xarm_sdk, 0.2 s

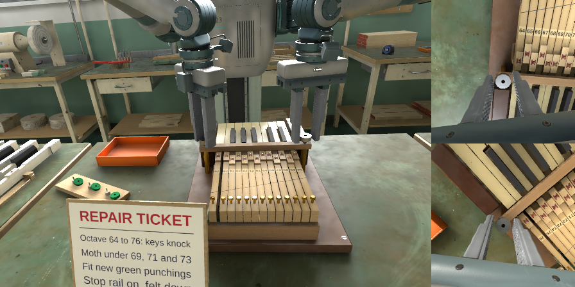R 609 -75 96, -1 0 -100, 78 62 0, 35. L 612 153 96, 1 0 -100, 22 -98 0, 36. Camera 1178 0 372, -89 -8 -45, -6 100 -7
right.set_servo_cartesian([608.6, -75.3, 96.0, -179.8, -0.2, 128.6])
right.set_gripper_position(236)
left.set_servo_cartesian([612.0, 152.7, 96.0, 179.8, -0.2, 12.5])
left.set_gripper_position(236)

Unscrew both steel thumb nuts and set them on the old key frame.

right.set_servo_cartesian([609.0, -75.0, 96.2, -179.7, -0.1, 111.3])
left.set_servo_cartesian([612.1, 152.8, 96.0, 179.8, -0.2, 9.9])
